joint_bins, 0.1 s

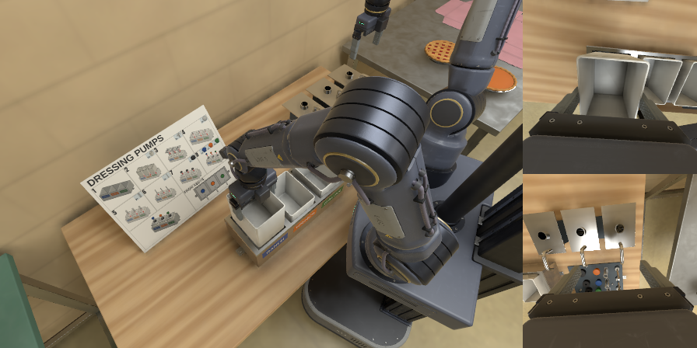R joints 18 9 -15 100 -16 61 -6, 356 -454 303, 0 0 -100, -35 -94 0, 110. L joints -17 26 -15 113 -20 44 -3, 413 200 222, 0 0 -100, -35 -94 0, 100. Torso joints 587. Base. Camera 194 491 906, 31 -46 -83, -87 -49 -5

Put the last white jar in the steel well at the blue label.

128 128 128 128 128 128 128 254 128 128 128 128 128 128 128 208 128 128 128 128
